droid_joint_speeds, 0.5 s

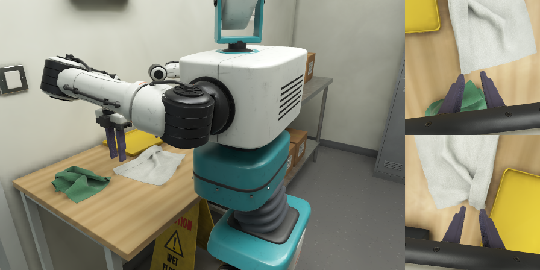R joints 85 41 -90 91 86 -87 -39, 504 -215 76, 0 0 -100, 100 -1 0, 31. L joints 98 7 -111 72 104 -75 -31, 515 13 76, 0 0 -100, -100 4 0, 36. Torso joints 397. Base. Camera -230 632 536, 49 -78 -38, -85 -53 -1

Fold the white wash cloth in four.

[0.00, 0.13, 0.01, 0.26, 0.00, -0.02, -0.11, 0.70, 0.14, 0.09, -0.04, 0.56, -0.02, 0.11, 0.59, 0.70, 0.001, 0.000, 0.000, 0.000]
